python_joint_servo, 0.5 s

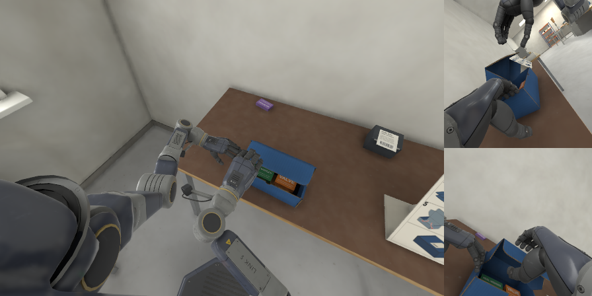R joints -83 11 19 93 -86 -79 74, 433 47 987, 72 -18 -67, 65 -16 74, 51, tips 15 14 125, 21 80 125, 4 80 125, -13 80 121, -27 82 109. L joints 15 42 -3 33 70 -100 -110, 520 116 846, -3 -57 -82, 6 82 -57, 80, tips 15 1 124, 22 -94 126, 4 -95 125, -13 -95 121, -28 -96 107. Torso joints 626. Base. Camera 102 23 1481, 59 18 -78, 30 -96 0
right.servo_j([-1.449, 0.200, 0.328, 1.630, -1.495, -1.382, 1.300])
right.gripper.move(0.051)
right.move_thumb(0.015, 0.014, 0.125)
right.move_index(0.021, 0.080, 0.125)
right.move_middle(0.004, 0.080, 0.125)
right.move_ring(-0.013, 0.080, 0.121)
right.move_little(-0.027, 0.082, 0.109)
left.servo_j([0.261, 0.737, -0.057, 0.572, 1.221, -1.750, -1.925])
left.gripper.move(0.080)
left.move_thumb(0.015, 0.001, 0.124)
left.move_index(0.022, -0.094, 0.126)
left.move_middle(0.004, -0.095, 0.125)
left.move_ring(-0.013, -0.095, 0.121)
left.move_little(-0.028, -0.096, 0.107)
torso.move(0.626)
base.move(0.000, 0.000, 0.000)

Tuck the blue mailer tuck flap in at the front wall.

right.servo_j([-1.253, 0.560, 0.510, 1.715, -1.124, -1.311, 0.691])
right.gripper.move(0.050)
right.move_thumb(0.015, 0.015, 0.125)
right.move_ring(-0.012, 0.080, 0.121)
left.servo_j([0.253, 0.729, -0.071, 0.575, 1.191, -1.719, -1.918])
left.gripper.move(0.065)
left.move_index(0.021, -0.090, 0.126)
left.move_middle(0.004, -0.075, 0.124)
left.move_ring(-0.013, -0.095, 0.122)
